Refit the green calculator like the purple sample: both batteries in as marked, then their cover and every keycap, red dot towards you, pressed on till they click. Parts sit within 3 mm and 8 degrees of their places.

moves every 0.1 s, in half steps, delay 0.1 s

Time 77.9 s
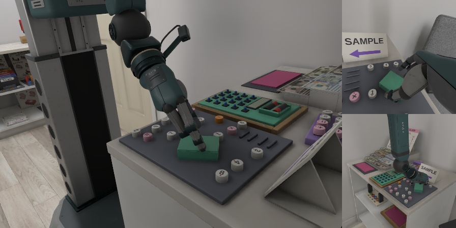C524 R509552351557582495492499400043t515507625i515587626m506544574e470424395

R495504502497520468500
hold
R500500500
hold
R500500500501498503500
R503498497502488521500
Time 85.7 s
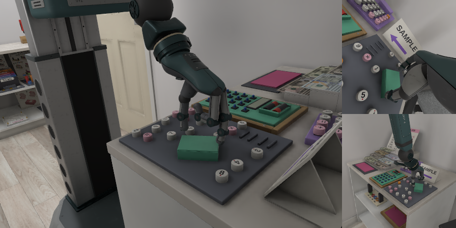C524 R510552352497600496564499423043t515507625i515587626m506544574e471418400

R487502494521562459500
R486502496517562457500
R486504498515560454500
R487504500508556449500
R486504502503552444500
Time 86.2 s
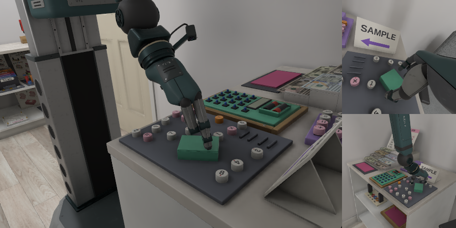C524 R509552351531595506519500402043t515507625i515587626m506544574e469419398

R488506503499544445500
R488506501496534452500
R493504501496520470500
hold
hold
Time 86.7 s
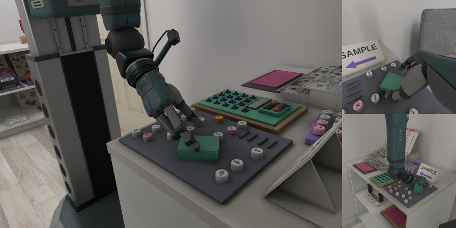C524 R508552351567573488483500401043t515507625i515587626m506544574e470429394

hold
R501512498
R499522497
R501526498
R501524498
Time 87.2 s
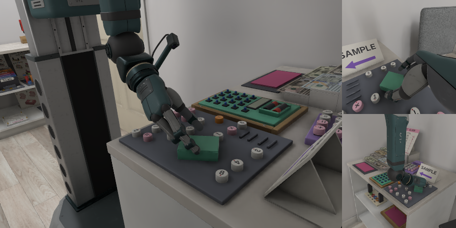C524 R508555351567573488483500401043t515507625i515587626m506544574e470431393

R500516500
hold
hold
Rt500505500i500495500
Rt500511500i500489500
Ri500489500
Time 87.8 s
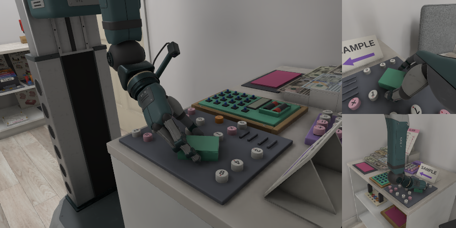C524 R508558351567573488483500401043t515507625i515587626m506544574e471434392

Rt500502500i500498500m500500499
Rt500505499i501495499m500500497
hold
Rt501507499i501494499m500500497
Ri500494500m500500497
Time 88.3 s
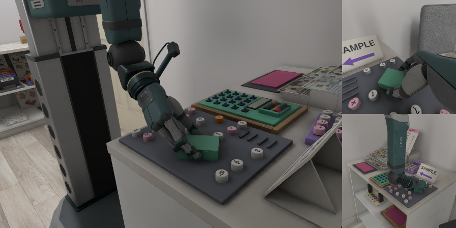C524 R508558351567573488483500401031t515515624i515578625m506544572e471434392

Rt500507500m500500497
Rm500500497
Ri501493499m500500497
R500498500501498503500
R503496499501490516500t501506499m500500497
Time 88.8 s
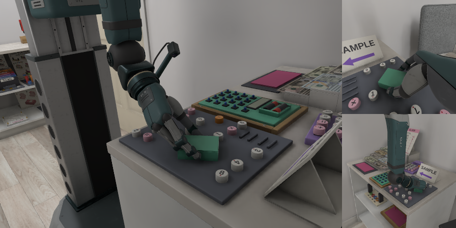C524 R508558351567573488483500401030t515516625i515578626m506544568e471434392

R503496497504480530500
R506496496503472541500
R506494496501466542500
R508494497499462541500
R508496497497460540500
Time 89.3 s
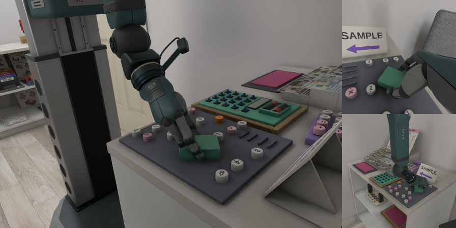C524 R508558351547588500502499400030t516515624i515578625m506544565e470427394

R507498499494458537500
R506498501490458535500
R506498501489456533500
R506498501488456532500
R505498502486458526500
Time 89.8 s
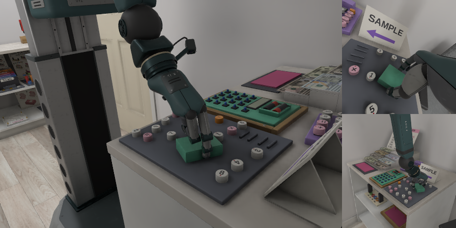C524 R509557351511599504543499409030t516515624i516578625m506544565e471422397

R505498502486462522500
R504488502492476514500
R502476501
R500470500
R503470503
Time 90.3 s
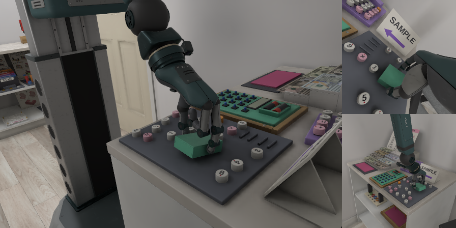C524 R509554351497600497561499421031t516515624i516578625m506544565e471419399

R521480516501498498500
R544490533504496495500
R567498550505496494500
R584496562506494492500
R592496568507492490500
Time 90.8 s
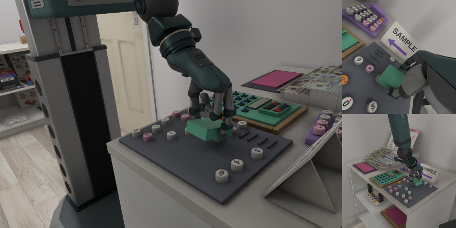C524 R519551359501600500564500423031t516515624i516578625m506544565e477417405

R595496572507492490500
R594496574509494491500
R594496574509494491500
R595496572509494491500
R589498569509494491500
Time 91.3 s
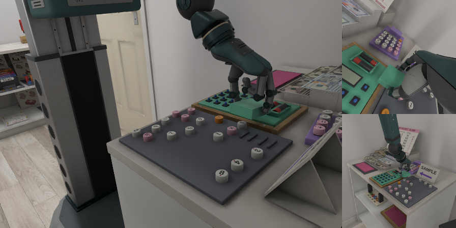C524 R541550375508599507568499427030t516515624i516578625m506544565e486418413

R570506554507496494500
R545514536504498495500
R520514518
hold
R501500503500500500500
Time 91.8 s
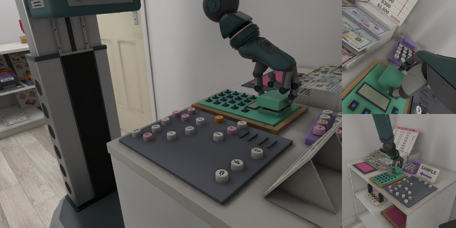C524 R556551386513598512570500429031t516515624i516578625m506544565e493422420

hold
hold
R501504498
R499508497
R499514497
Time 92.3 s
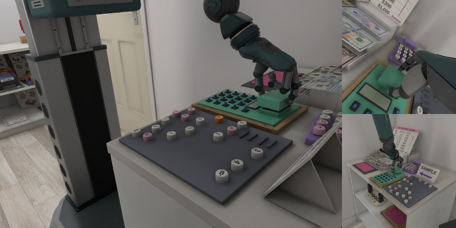C524 R556552387513598512570500429030t516515624i516578625m506544565e493423420

R499518497t500505500i500496500m500501500
Rt500502500i500499500m500501500
R500504500t500499500i500501500m500499500
Rt500497500i500503500m500499500
Rt500496500i500503500
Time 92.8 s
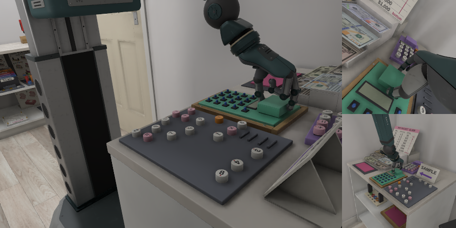C524 R556555386513598512570500429032t516514624i515579625m506544565e494425419

hold
Rm500500503
Ri500501500m500500506
Rm500500506
Rm500500506
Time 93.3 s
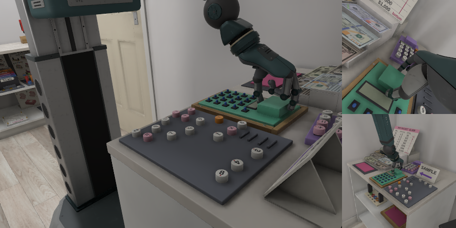C524 R556555386513598512570500429037t516511624i515582625m506543569e494425419

hold
hold
R498486499m500500501
R500472500t499505500i500495500
R502474501
